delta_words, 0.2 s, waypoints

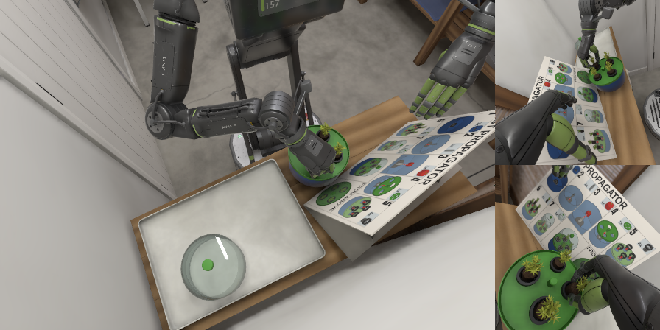R 110 700 278, 0 100 1, 86 0 -51, 18, tips 15 28 124, 23 62 125, 7 62 125, -10 41 61, -21 40 55. L 367 593 405, 1 100 -1, 61 0 80, 96, tips 15 12 123, 21 -106 124, 4 -106 125, -13 -107 122, -28 -104 102. Base. Camera 811, -9 93 37, 100 9 0

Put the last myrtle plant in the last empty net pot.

R down 7 tipaway 0 close 15t500502499i500498500m500498499r500499500l500500500 L right 0 B500500500
